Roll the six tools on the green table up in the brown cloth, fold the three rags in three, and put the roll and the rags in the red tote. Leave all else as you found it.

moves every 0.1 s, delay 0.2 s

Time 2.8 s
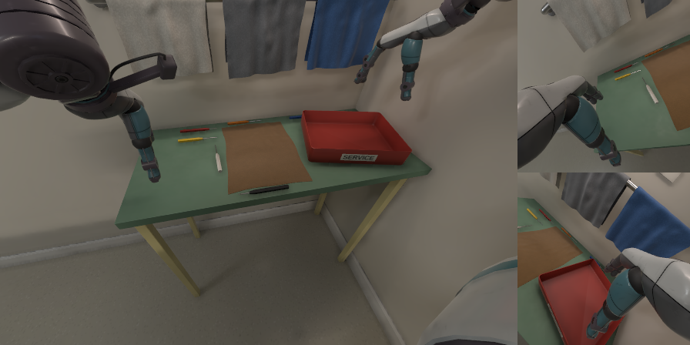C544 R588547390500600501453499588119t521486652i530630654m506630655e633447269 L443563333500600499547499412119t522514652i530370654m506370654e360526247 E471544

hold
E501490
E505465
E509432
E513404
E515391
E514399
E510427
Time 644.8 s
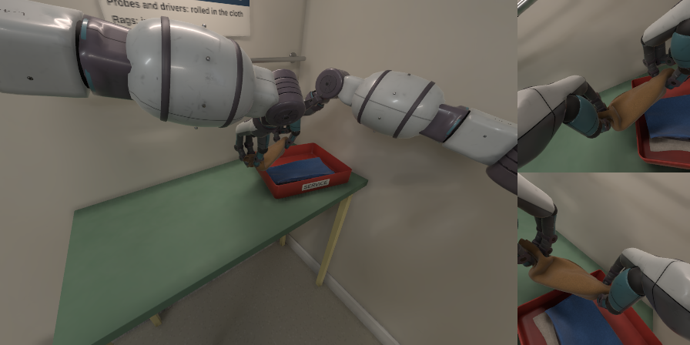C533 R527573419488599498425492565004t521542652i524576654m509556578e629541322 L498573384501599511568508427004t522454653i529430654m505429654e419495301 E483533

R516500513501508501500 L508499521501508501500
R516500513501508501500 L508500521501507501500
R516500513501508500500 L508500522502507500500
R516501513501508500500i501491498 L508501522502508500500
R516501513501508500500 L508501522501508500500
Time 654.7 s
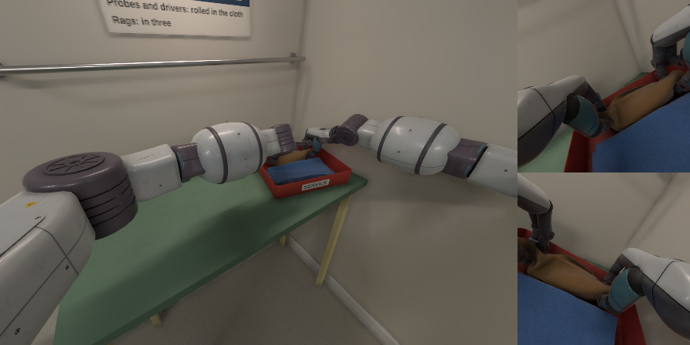C533 R558598446482594529471466590004t521542652i524576654m509555581e640551312 L514598430499594535527534410004t523454653i530429655m506429654e433549313 E483533

R501500499498500499500t500486501i498513500m500500506 L500500499498500499500t499508500i500493500
R500500499497500499500t500498500i499501500m500500503 L500499498497500499500t500502500i500499500m500499500
R500499499497500499500t501500500i500499500 L500500498t500502500i500498500m500498500
R501498499497500499500t500499500i500501500 L501499498497500499500t500502500
R501498498t500495500i499505500 L501499498497500499500t500503500i500497500m500497500
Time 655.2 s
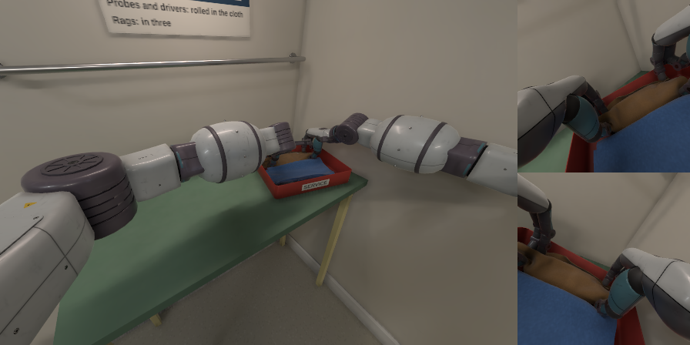C533 R559598446482595526470469590022t521529653i522588655m509554592e640550313 L514598430500595532527531409019t521462653i530422654m506422654e433549313 E483533

R500498498498500499500t500499500i500501500 L500498499497500499500
R500499499497500499500t500497500i499503500 L501498499t500502500i500498500m500498500
R500498499497500499500t500497500i499503500 L501497498498500499500t500502500
R501497499497500499500 L501497498497500499500
R501497499i500502500 L500497498
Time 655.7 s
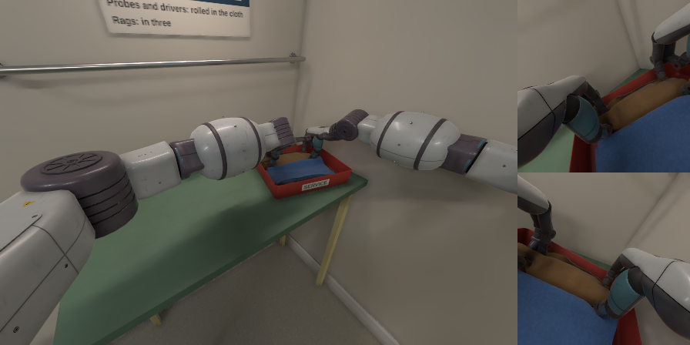C533 R559598445484596522470474592025t521527653i522590655m508554593e639549314 L515597428501596528527526407025t521465653i530419654m506419654e433548313 E483533

R500497499498500500500 L500498499498500500500
Rt500499500
hold
hold
hold
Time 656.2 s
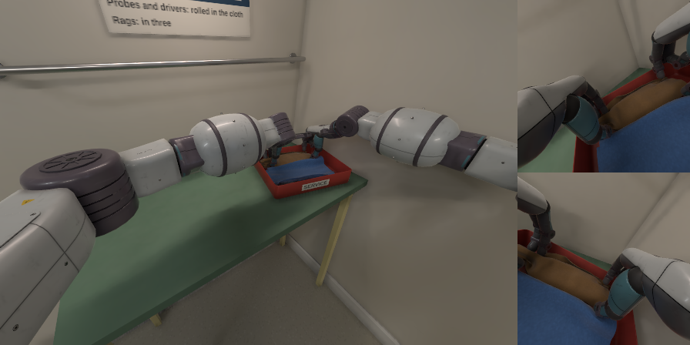C533 R559596444484597518470477593029t521524653i522592655m508554593e638549314 L515596428502597524528523407027t521466653i530419654m506419654e434547313 E483533

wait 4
R500499500t500504500i500496500 L500499500
R500498500t500505500i500495500
R500497500t500505500i500495500 L500497500
R500496500 L500495500
R500494501t501506499i501494499m500500497 L500494500
R500493501t500500499i500499500m500501500 L500493500
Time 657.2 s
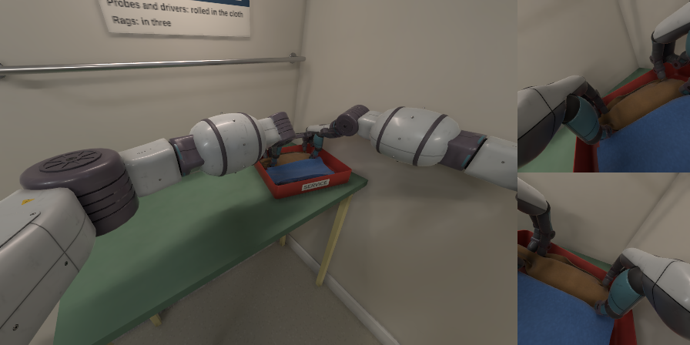C533 R559596444484597518470478593021t521529653i522588655m508554593e638548314 L515596428502597524528523407027t521466653i530419654m506419654e434547313 E483533

R499493501t500499500m500500501 L500493501e501493501
R499492500500500499500 L500492501
R500490500499500499500 L500490501499500500500
R500489500498500499500 L500489500498500499500
R500487501498501499500 L500487500497500499500
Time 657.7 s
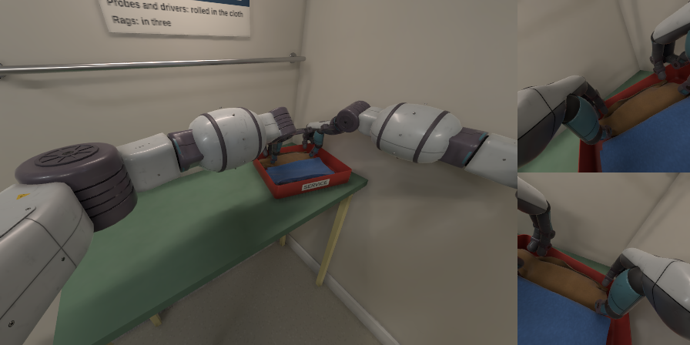C533 R559592444485597518470478593020t521530653i522586655m508554593e638547315 L515592428502597524528523407027t521466653i530419654m506419654e434544313 E483533

R500486501497501498500t500498500i500502500 L499486500497500499500t500502500i500498500m500497500
R500484500497500498500t500495500i499505500 L499484500496500499500t500506500i500494500m500494500
R500484499497500498500t500491500i499508500e496489504 L500484499496500499500t500509500i500491500m500491500
R501483498497500498500t500489500i499510500 L500483497497500499500t500510500i500490500m500490500
R501483496t500489500i499511500 L499483496t501511500i500489500m500490500
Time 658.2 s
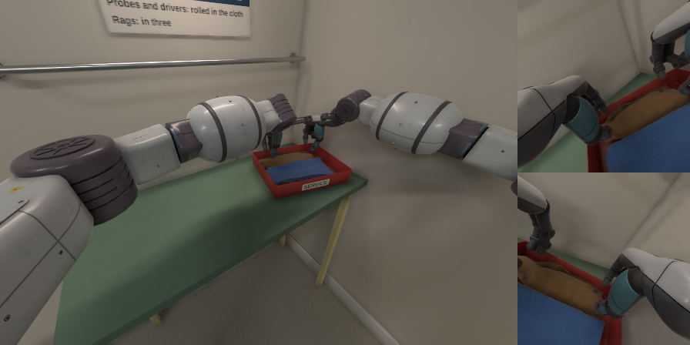C533 R559585444487598514470483594025t521526653i522590655m508554593e636544317 L515585428504598518528517405035t521470653i530415654m506414654e435540313 E483533

R502483495499500499500t500489500i500511500 L497483494499500500500t501511500i500489500m500490500e496488500
R502483494t500490500i500510500 L498483493499500500500t500511500i500489500m500489500e495487499
R502482493499500500500 L498483491t500511500i500490500m500489500
R503482492 L498483490i500493500
R503483492 L497483491
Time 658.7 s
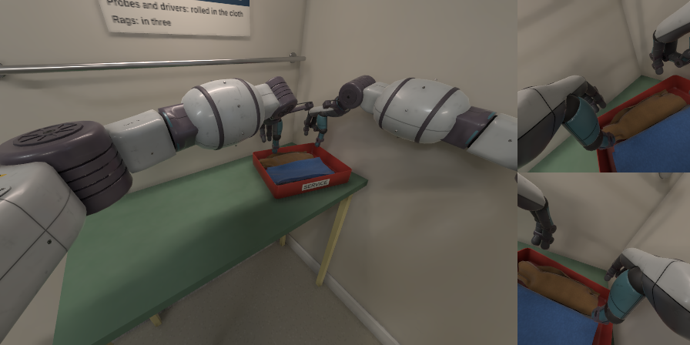C533 R560576442489599512469486594050t521510653i521607655m508554593e637540316 L514576425504599516528514405069t521487653i530397655m506397654e433535313 E483533

R503484493 L497483492
R502485494 L498485492
R502487495 L499487493
R501490496 L499490495
R501494498 L499494497
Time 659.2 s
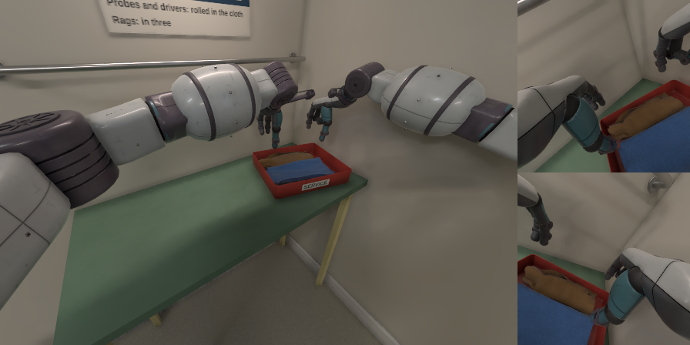C533 R561568438489599511470486594053t521508653i521608655m508554593e638539315 L513568421504599516528514405080t521492653i530392655m506392654e430532312 E483533

hold
R500500500 L500500500
hold
hold
R501499497t500498500i500501500 L499498497t500501500m500499500e497495499
R501497494t500495500i500505500 L498497493t500504500i500496500m500496500
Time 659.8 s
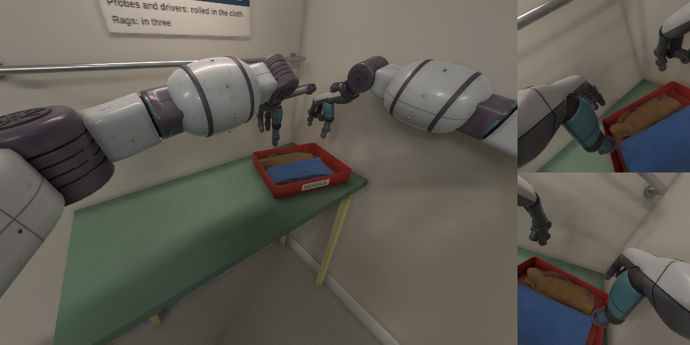C533 R561565437489599511470486594053t521508653i521608655m508554593e639538314 L513565419504599516528514405080t521492653i530392655m506392654e429531312 E483533

R501495489501499500500t500492500i500508500e507496494 L496495487500499500500t500507500i500492500m500492500
R500493484t500490500i500510500e511495489 L494493482t500510500i500490500m500490500
R501492480t500489500i500510500 L493492476501498500500t500511500i500490500m500490500
R501491477500499499500t500490500i500509499 L492490473t500511500i500491500m500490500
R501492476500499499500t500491499i500508498 L492492472t500510499i500492499m500490500
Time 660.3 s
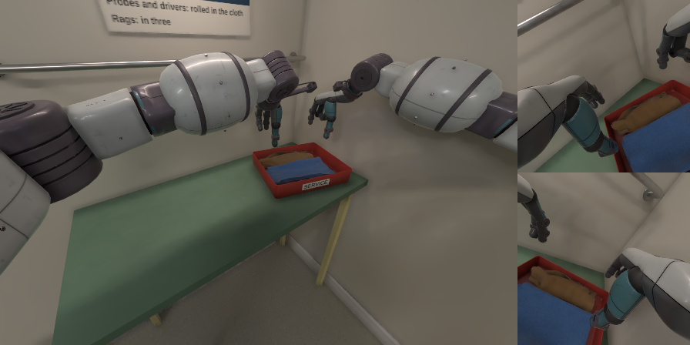C533 R562563432489599512469485594069t521498653i521619655m508554593e643536310 L511563413504599516529515405099t521501653i530382655m506382654e422528310 E483533

R500491477501499500500 L492491473499498500500i500494499m500492500
R501491477500498500500i501503499 L492491473t500503499i500496499e483493493
R501491476500498500500 L492490473500498501500e485489493
R501490476 L492490472
R501490477500499500500 L492490472500499500500
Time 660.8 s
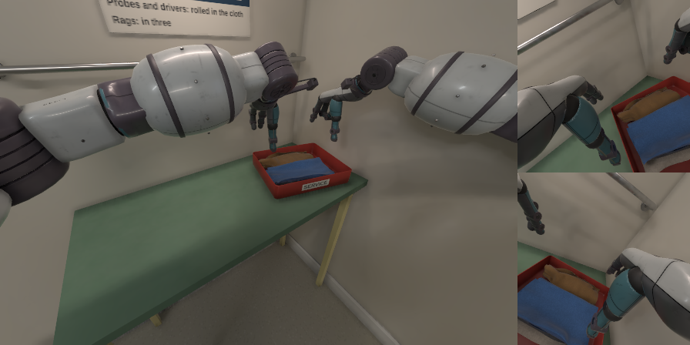C533 R562559421490599513467484593084t521487652i521628653m508554593e648536304 L507559400504598518532516407119t521513652i530371654m506370654e414527307 E483533

R501491477 L491491472499498500500
R501491477500499500500 L492491473
R501491477500499499500 L492491472499498501500e488491493
R501491477500498499500 L492491472500498501500e489490493
R501491479 L493491475e489492493
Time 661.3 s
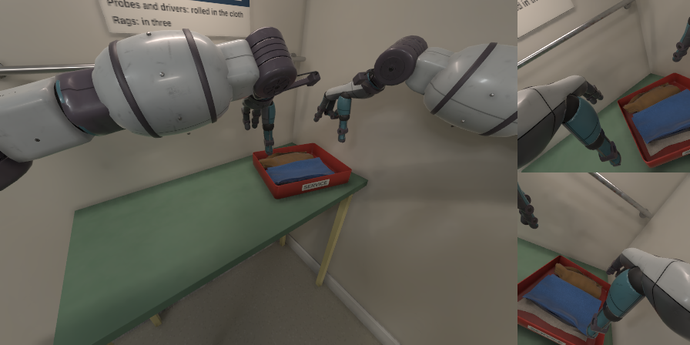C533 R563554407490598514465483592083t521487652i522627654m508554593e655536296 L502553384503598519535517408119t521514652i530370653m506370654e404523302 E483533

R501493482500499500500 L494492480499499500500
R501495487 L496495486499499500500
R500498492500499500500 L497498491
R500499497 L499499496
hold
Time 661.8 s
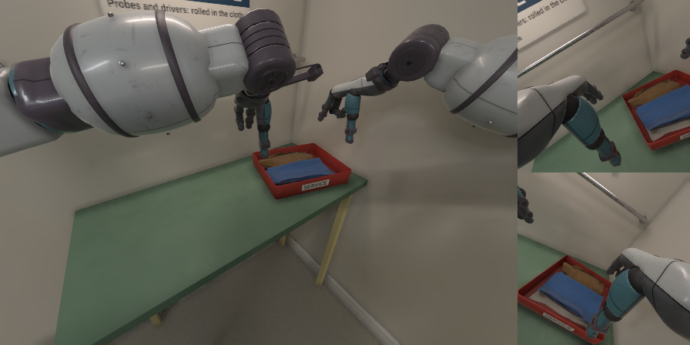C533 R563550398490598515464483592083t521487652i522627654m508554593e658535291 L498550373502598520537518409119t521514652i530370653m506370654e400521300 E483533

L500500500
hold
hold
hold
hold
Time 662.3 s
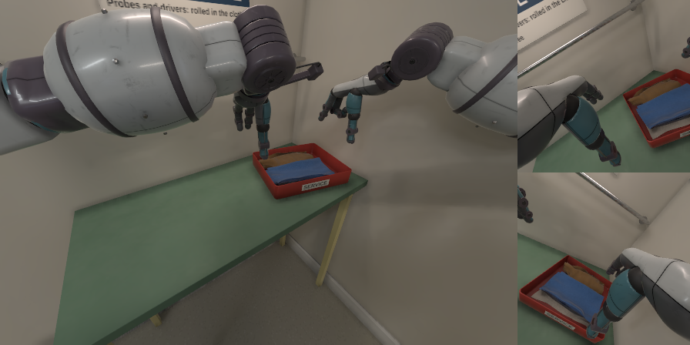C533 R563550398490598515463483591083t521487652i522627654m508554593e658535291 L498550373502598519537517409119t521514652i530370653m506370654e400521300 E483533

hold
hold
hold
hold
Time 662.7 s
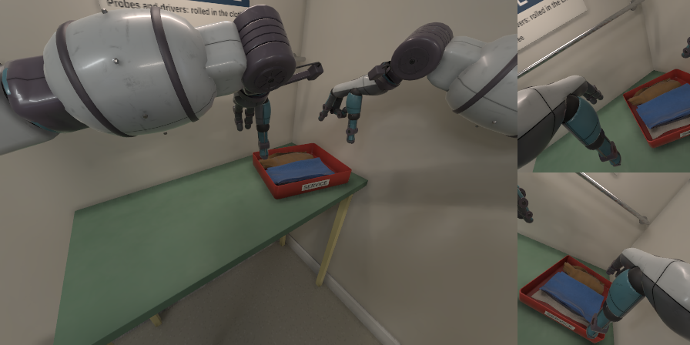C533 R563550398490598515463483591083t521487652i522627654m508554593e658535291 L498550373502598519537517409119t521514652i530370653m506370654e400521300 E483533

hold
hold
hold
hold
hold
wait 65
done
